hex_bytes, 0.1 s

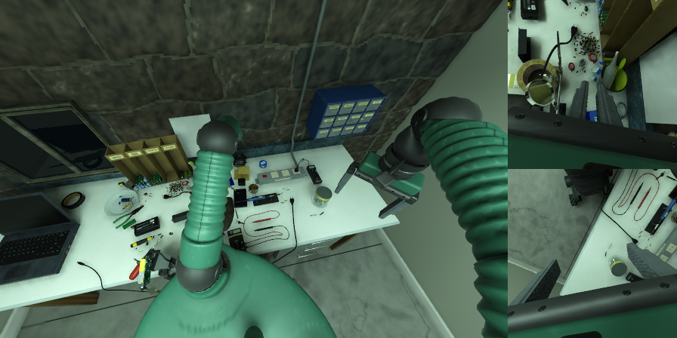R 295 424 220, 0 100 0, -78 0 62, 110. L -240 670 561, -62 78 6, -3 -10 99, 15. Base. Head 39 52. Camera 1691, 0 79 61, 100 0 0

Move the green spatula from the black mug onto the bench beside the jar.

80080080080080080000082E8978D7800800800DD2800800800800800
